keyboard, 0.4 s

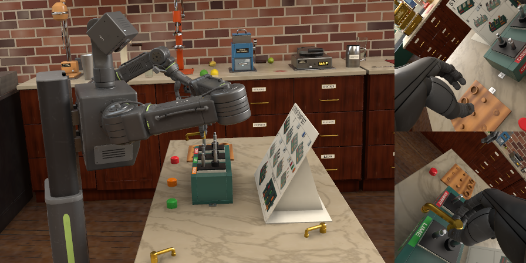R -3 458 1749, 0 100 0, 7 0 100, 12, tips 14 26 105, 20 50 105, 5 50 105, -8 36 47, -18 35 43. L -66 397 2038, 1 100 0, -96 0 27, 33, tips 12 -17 105, 20 -62 105, 5 -62 105, -8 -34 55, -18 -33 50. Base. Camera 1448, -1 25 97, 100 5 0

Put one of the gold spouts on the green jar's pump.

R> a2 f10 s1 q1 j1 x12 thumb -2 0 1 L> x1
